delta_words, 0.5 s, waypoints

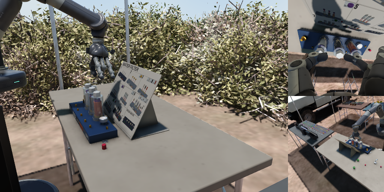R -258 278 1212, -7 99 -14, 57 -7 -82, 45, tips 0 -35 158, 30 125 157, 0 33 160, -30 123 159. Base. Camera 518, -1 31 95, 100 2 0

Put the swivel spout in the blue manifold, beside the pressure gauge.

R left 19 up 13 away 73 tipaway 2 ccw 31 open 1t500500500i500500500m500500500r500502498 B500500500
